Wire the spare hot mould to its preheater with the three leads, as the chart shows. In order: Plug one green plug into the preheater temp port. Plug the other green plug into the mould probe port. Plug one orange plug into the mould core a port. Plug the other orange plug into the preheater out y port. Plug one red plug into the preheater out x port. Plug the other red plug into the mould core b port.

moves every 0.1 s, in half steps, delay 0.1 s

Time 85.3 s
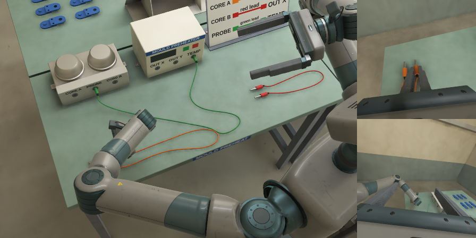C559 R546670399405529486485499599128e618697478 L435814388435572478469501595015e454731329

hold
L504480500500510500500e496482497
L505464504500522500500
L504446512500534500500
L502438517500542500500
L498438526500546500500
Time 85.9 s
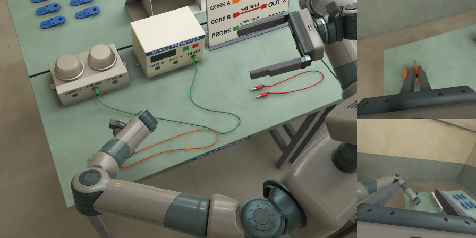C559 R546671399405529486485499599128e618697478 L435810389433572484478501598015e452727326

L491446536500550500500
L484458544500550500500
L476468553503552501500e494468467
L469478563503552501500e495478469
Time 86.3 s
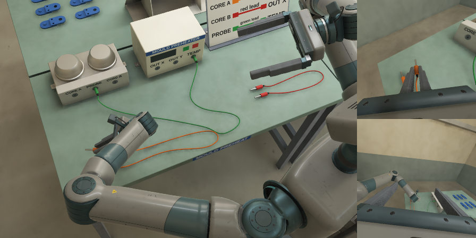C559 R546670399405529486485499599128e618697478 L434801394431572502504501600015e450721319

L465484568502552499500e497480477
L462490571500552500500
L460492575500552500500
L460496575501552502500
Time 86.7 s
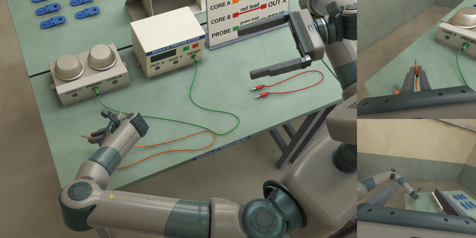C559 R546670399405529486485499599128e618697478 L428799405435573522532501595015e450717315

L460496575503552501500
L462496574503550501500e499490498
L462496574502550499500
L463498573502552499500
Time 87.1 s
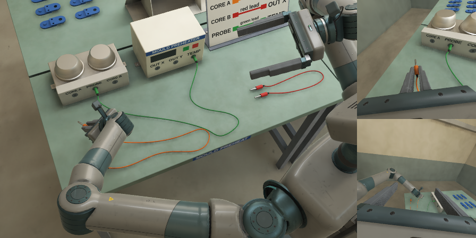C559 R546671399405529486485499599128e618697478 L421799417443573539557501582015e449716313

L465500572502552499500
L469508570502552499500
Re502508504 L472512568503550501500e506486551
L476516562501546502500e510486558
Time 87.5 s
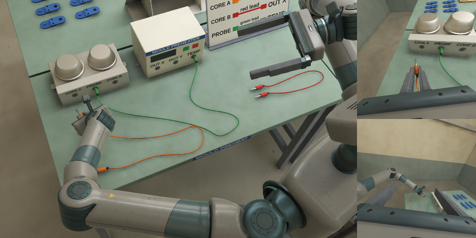C559 R546670399405529486485499599128e618697478 L416800428457573553578500562015e450714315

L481514555501538502500e508494559
L484510544501524502500e508508550
L487506536503512501500e508516541
L492502524
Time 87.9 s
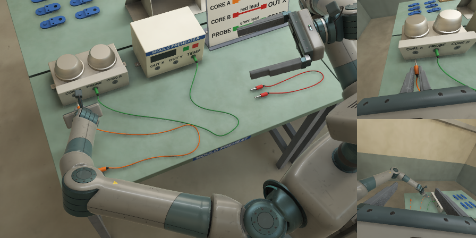C559 R546670399405529486485499599128e618696478 L412803438470573562590500544015e451713323

L496498513
hold
hold
hold
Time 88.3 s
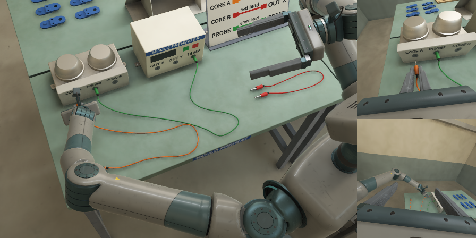C559 R546670399405529486485499599128e618697478 L410804441471572563591500542015e451714326

hold
hold
hold
L505496497
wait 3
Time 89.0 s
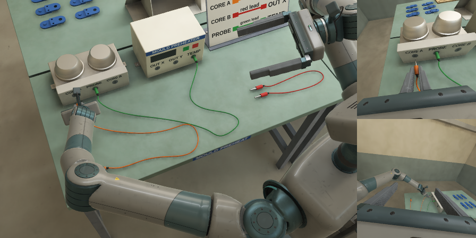C559 R546670399405529486485499599128e618697478 L411803441471572563591500542015e451714326

L503498505
L498498510
L497498515
L496498518
L493498522
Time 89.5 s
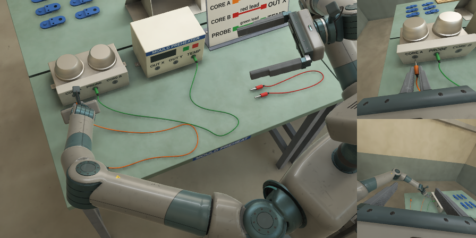C559 R546670399405529486485499599128e618697478 L410803443471572563591500542015e452715327

L492498524
L491496527
L490496525
L491496527499500503500
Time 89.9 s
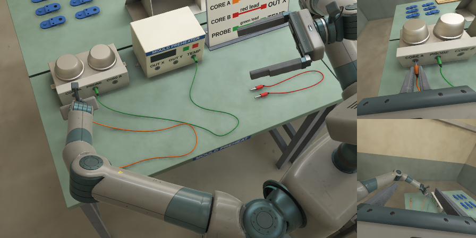C559 R546670399405529486485499599128e618697478 L408804447472572563591500542015e453715331

L490496528
L487498531501500502500
L487498531
L488498529
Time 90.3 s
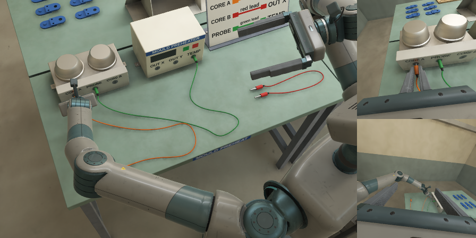C559 R546670399405529486485499599128e618697478 L407804450472573562591500541015e454717336

L492498520
L501498502
L505496493e498490501
L507496492
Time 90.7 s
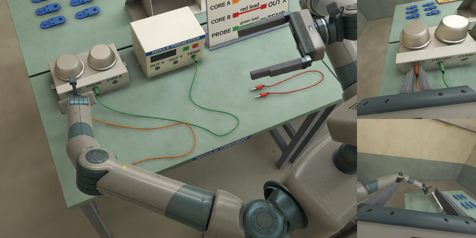C559 R546670399405529486485499599128e618697478 L406804452471573562591500541015e455719338

L507496492
hold
hold
hold
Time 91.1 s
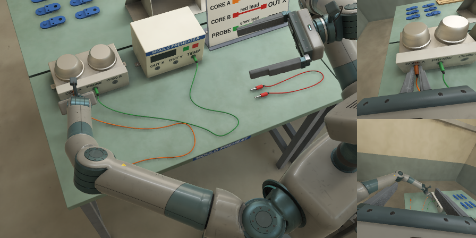C559 R546671400405529486485499599128e618697478 L406804452471572563591500542015e455717337

hold
L505496497
hold
hold
hold
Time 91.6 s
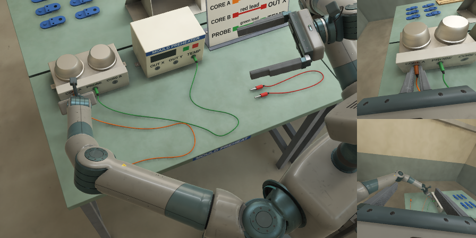C559 R546670399405529486485499599128e618696478 L406804452471572563591500542015e455717337

R479514502502500499460 L504496495500500500519
R452530507501498497460 L507492492500500500540
R421552509502498495460 L515474472500498500540
R401566508501496493461 L522454451500496500513e482470444
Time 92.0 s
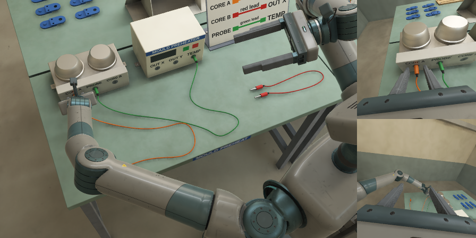C559 R542673400406530485484499599080e617699478 L406803451471572563591500542056e455717337

R391580502502496490500 L528438423500492500500e477462406
R388586497502496490500 L536434400500490500500e476466380
R394592487503496489500 L537442380500488500500e480472369
R403600478503496489500 L536454369503488501500e486480363
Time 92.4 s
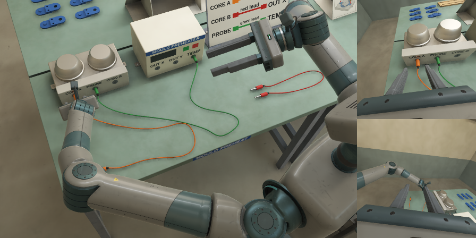C559 R524686401408536483482499598050e608711476 L410795439468572562589501546060e451711324

R419610470503496489500 L534468361500488500500e493490360
R434620460504494487500 L534472361500488500500e500498360
R446626456504494487500 L533476359500490500500e507504361
R450628456504494487500 L533476359500490500500e515504359
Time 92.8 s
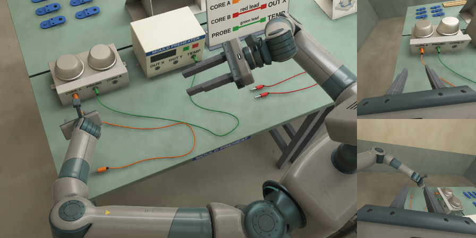C559 R510704396411542481479499598050e599723471 L414789417464572560586501552060e449708301

R442626462504494487500 L532476357500488500500e522504360
R431622470503494487500 L532478357500488500500
R420616476503494487500 L532478357500488500500
R417616480503496489500 L532478357500488500500
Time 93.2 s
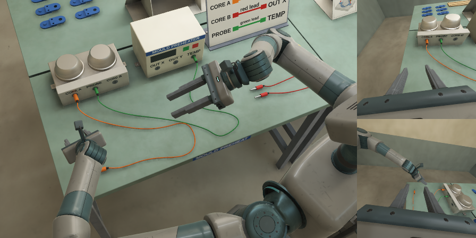C559 R500724390415549479475499597050e593736466 L419785394459571558582501557060e452709278

R417614482503496489500 L532478357500488500500
R417616482502496490500 L532476357500488500500
R418616484502496490500 L533476359500490500500
R418616484503496492500 L533478359499490498500
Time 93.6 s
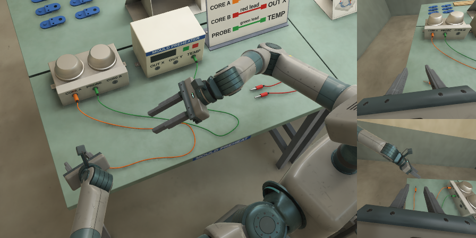C559 R485743387419555478473499596050e589746459 L423782372455570555578501562060e460713255

R418618486503496492500 L531480365499490498500
R420618485503496492500e469538453 L528480375500490500500e590538391
R420618485503496492500 L523484400500492500500
R420618485503496492500 L518488430500494500500
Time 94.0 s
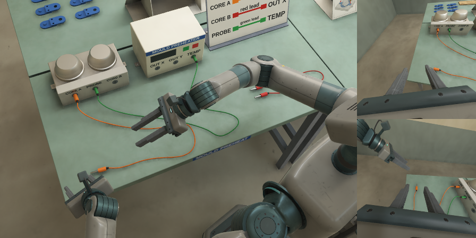C559 R472762385423559476470499595050e584754452 L427779350453571553575500567060e474718234

R421618487502498490500 L514492452
R421620487503498489500 L510494463500496500500
R422620484503498489500 L509494473
R425616485503496492500
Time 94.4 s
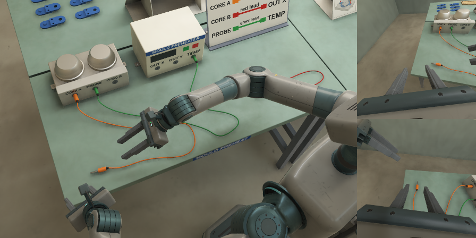C559 R458782383427564476468500595050e579759444 L429778342451571552573500568060e482722226

R435606486503496492500
R448590491
R468558494
R485532497
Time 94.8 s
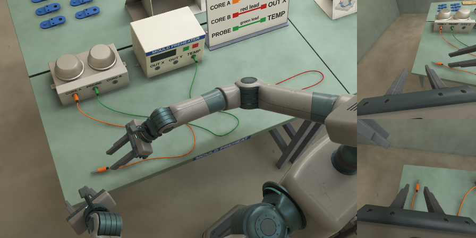C559 R448799380431568475466500594050e572762433 L429778341451570551573500569060e484723224

R495510498500500500500
hold
hold
L502498499
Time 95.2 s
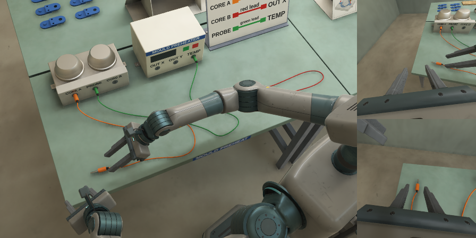C559 R446802380431568475466500594050e571763431 L429777341451570552573500569060e484723224

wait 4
R504496500
R505494502 L503496501
hold
hold
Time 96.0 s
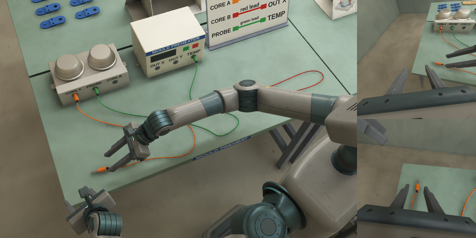C559 R446802380431568475466500594050e571763431 L429778341451570552573500569060e484723224

hold
R486522494500502500480
R468544490
R459564485
